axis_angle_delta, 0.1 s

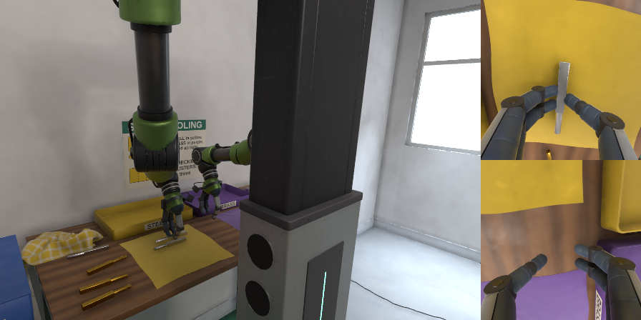R 464 -190 888, 8 1 -100, 100 0 8, 39, tips 0 -29 145, 12 28 147, -12 28 147. L 399 11 879, 0 0 -100, -100 0 0, 7, tips 0 13 144, 12 -12 146, -12 -12 146. Base. Camera -428 457 1344, 73 -66 -21, -66 -75 4

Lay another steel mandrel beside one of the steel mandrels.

right position: 0.0 0.0 0.0; gripper: 3.9; thumb: 0.0 0.0 0.1; index: 0.0 0.0 0.0; middle: 0.0 0.0 0.0
left position: 0.0 0.1 -0.1; gripper: 0.0; thumb: 0.0 -1.9 -0.9; index: 0.0 2.0 -1.0; middle: 0.0 2.0 -1.0
base: 0.0 0.0 0.0
